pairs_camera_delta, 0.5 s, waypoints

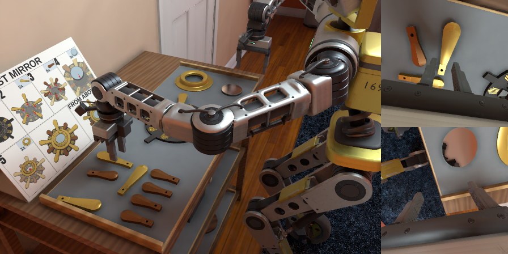R 229 -225 1267, -1 80 60, -91 -26 33, 90. L -203 70 939, -1 80 60, 43 -54 72, 31. Base. Camera 1457, 1 -80 -60

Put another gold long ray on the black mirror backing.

R: position x=+0 y=+0 z=+0 | L: position x=+0 y=+20 z=+15 rotation rx=-0.1 ry=+0.4 rz=+0.3 | base forward=+0 left=+0 turn_left=+0.0
